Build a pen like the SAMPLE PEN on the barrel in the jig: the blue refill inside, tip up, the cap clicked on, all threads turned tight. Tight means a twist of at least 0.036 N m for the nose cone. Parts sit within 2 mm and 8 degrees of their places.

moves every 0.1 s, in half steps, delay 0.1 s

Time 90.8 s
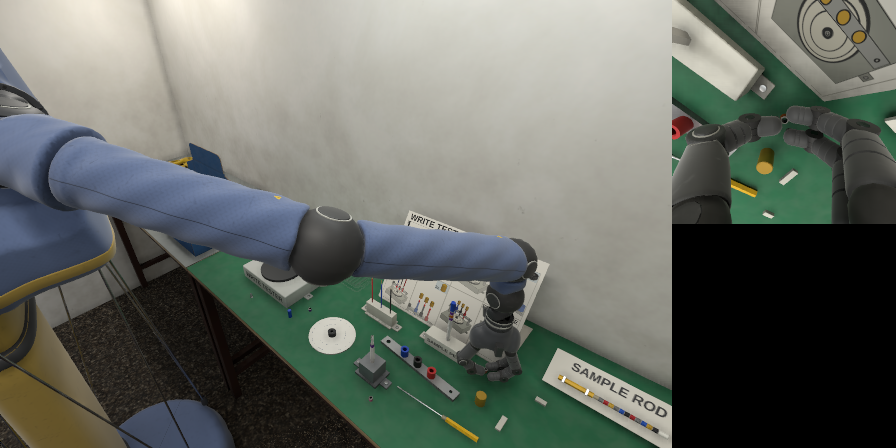C531 R584704403500600500599500486003t500486658i515512660m485511660e489576367

hold
hold
R494482500
R494468500
R492446501500494500500
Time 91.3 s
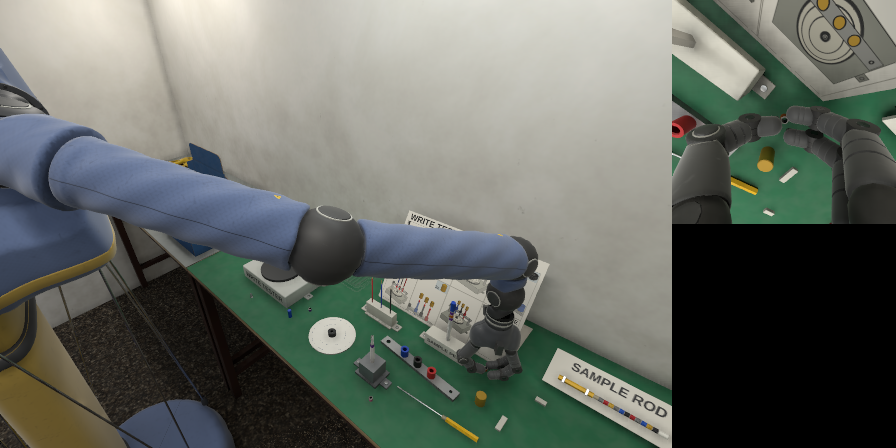C531 R584701403500600500599500486003t500486658i515512660m485511660e489574365

R486430499500484500500m500499500
R476416502500466500500
R466410502500446502500
R456414505500432502500
R448424506500428502500i500498499e493454456
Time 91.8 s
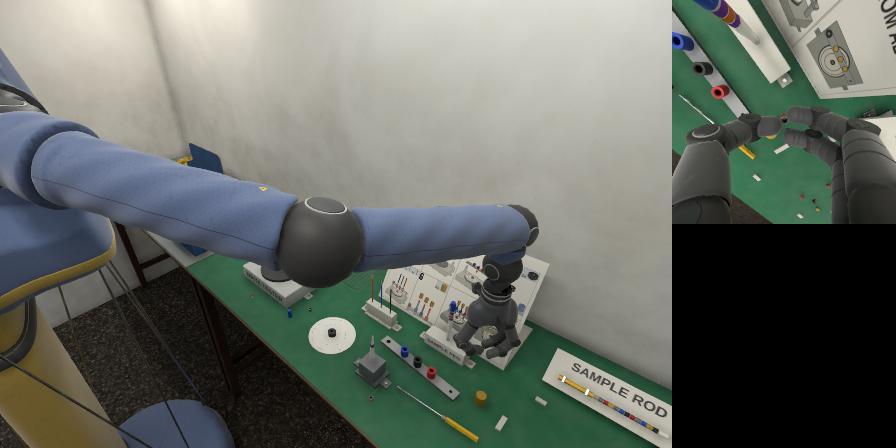C531 R577680404501600500597499525002t500486658i515512660m485510660e487562349

R438434506500426502500
R432440507500426504500
R424450507500428504500
R420456507500426502500
R418464508500426502500
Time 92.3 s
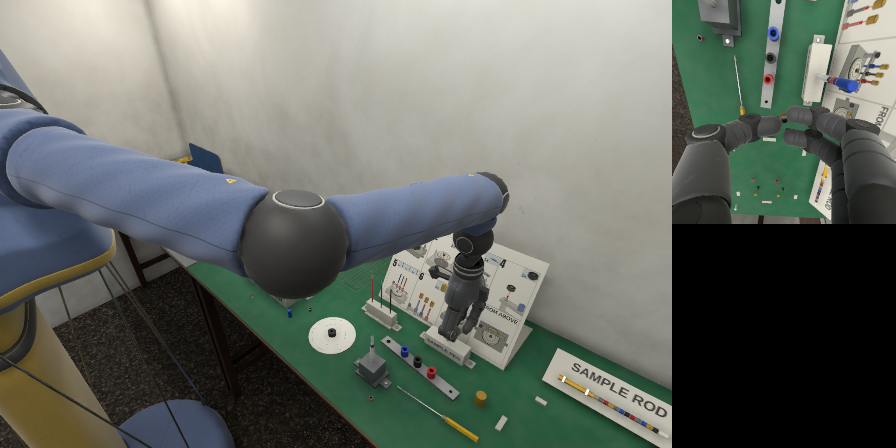C531 R561666405501600500564499577002t500486658i515512660m485510659e483553336

R414470508500426504500e484480465
R412476508500426504500
R412478508500426504500
R412480508500426504500
R412482508500426502500
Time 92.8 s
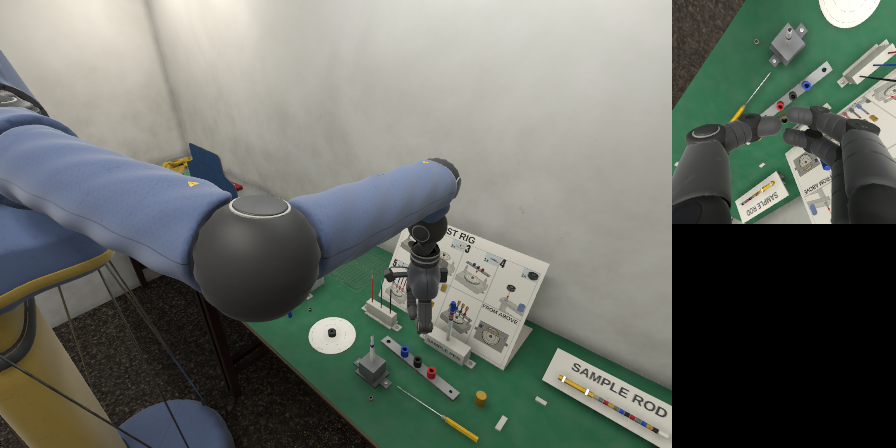C531 R535659407501600500491500600002t500486658i515512660m485510659e475548321

R412488510500428502500
R414494510500432502500
R426506507500442504500
R442516504500456504500e493500490
R464528504500468502500e500502500
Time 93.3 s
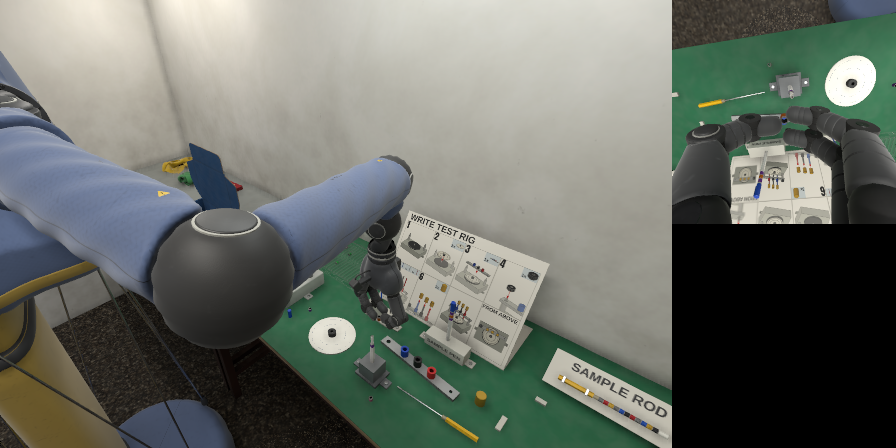C531 R515660409500600500438500579002t500486658i515512660m485510659e471547314

R484532503500478500500
R492528503500488502500
R494516500500494502500
R496506500
hold
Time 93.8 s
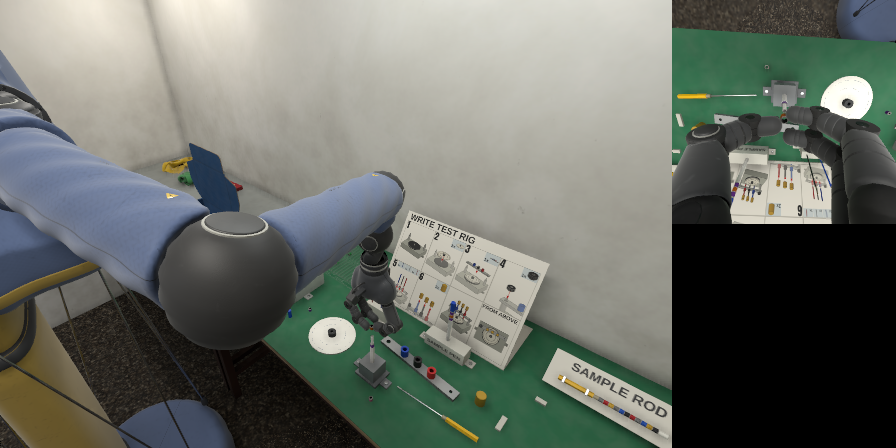C531 R513666409500600500429500571002t500486658i515512660m485510659e471548315

hold
hold
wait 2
R498498502
hold
hold
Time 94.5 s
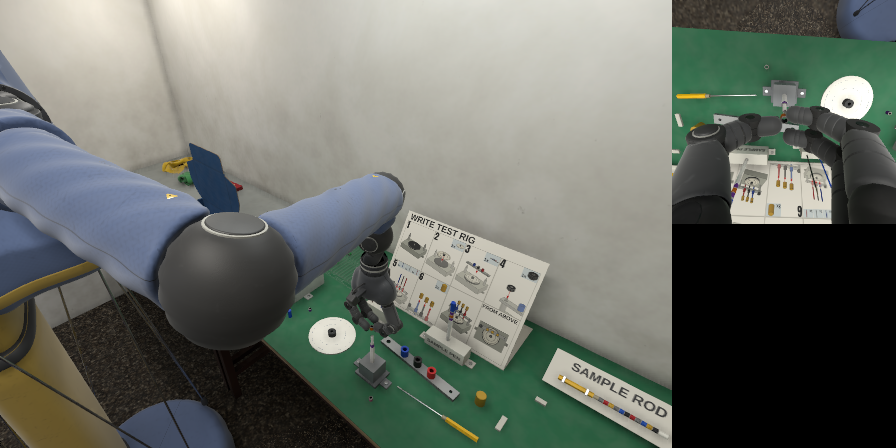C531 R513667409500600500429500571002t500486658i515512660m485510659e471548315

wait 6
R498506502
R498516502
R498518502
R498514500
R498508500
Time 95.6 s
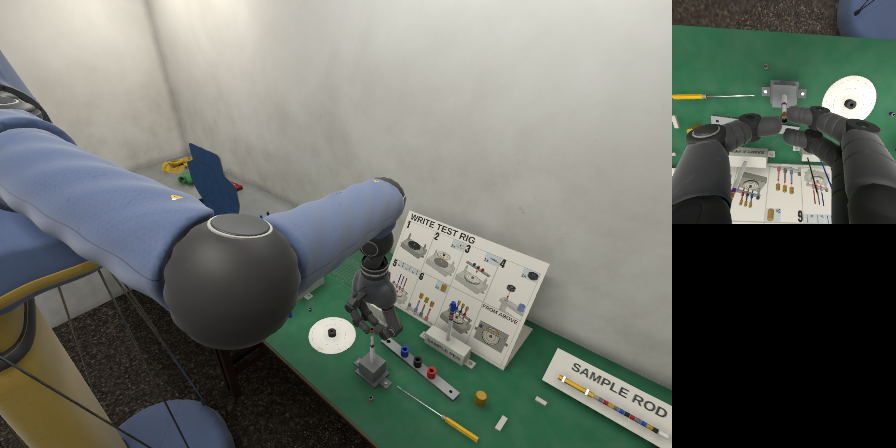C531 R513670409499600500429500571002t500486658i515512660m485510659e472550317

R496506500
R496504500
R496504500
R496504502
R498504502
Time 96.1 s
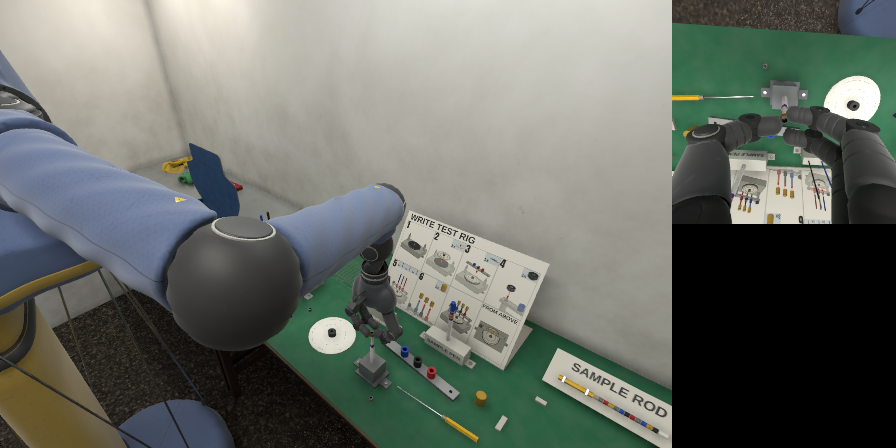C531 R513673409500600500429500571002t500486658i515512660m485510659e472550317

R498502500
hold
hold
hold
R496504500
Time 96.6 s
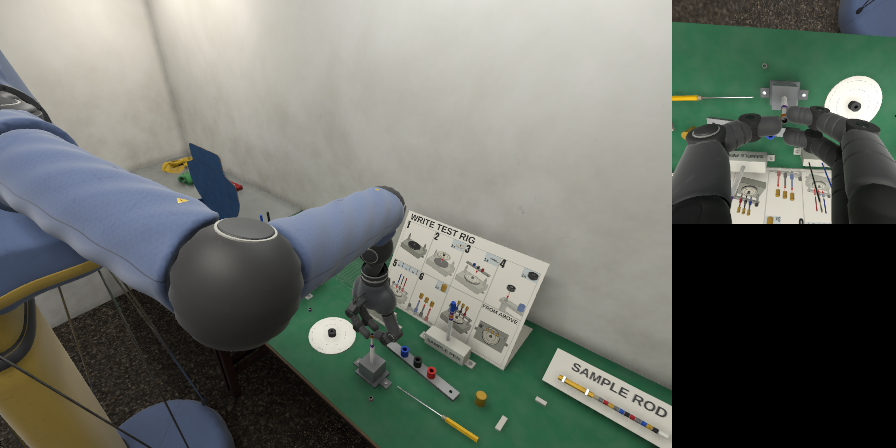C531 R513674409500600500429500571002t500486658i515511660m485510659e472551317

R496514500
R498518500
R498518500
R496512502
R496506500i500499500
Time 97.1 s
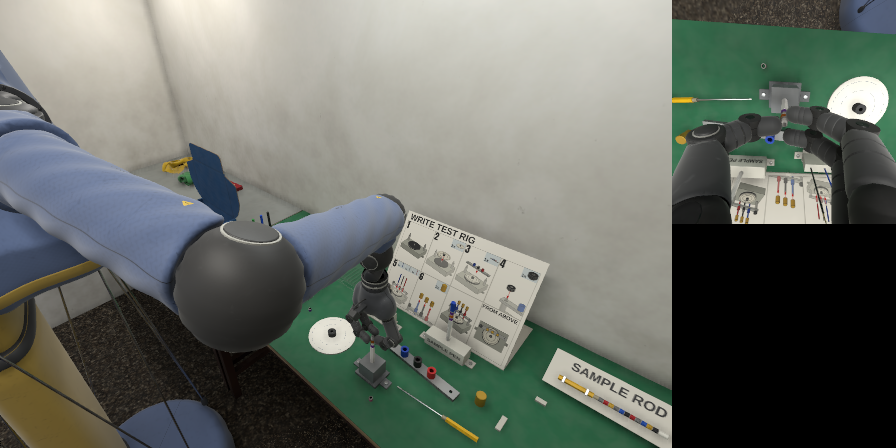C531 R513678409500600500429500571002t500486658i515511660m485510659e473552318

R496500500i500499500
Rt500499500i500501500m500501500
Rt500497500i500502500m500503500
Rt500496500i500504500m500504500
Rt500495500i500505500m500505500
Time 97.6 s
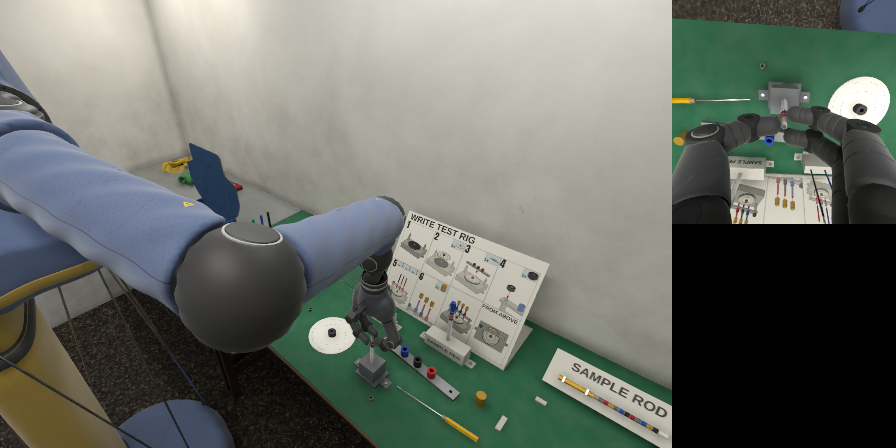C531 R513679409500600500429500571005t500484659i515513660m485511659e473553318

Rt500496500i500506500m500507500
hold
hold
hold
hold
hold
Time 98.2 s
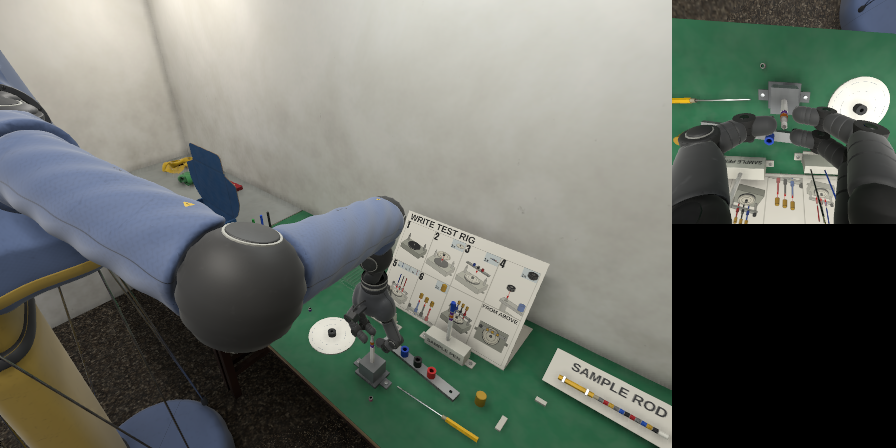C531 R513679409500600500429500571017t500480658i515519660m485519660e473553318

R498484500t500499500m500501501
R498468500500502498500
R496454502500506498500
R492448507500512500500
R483454519500516500500
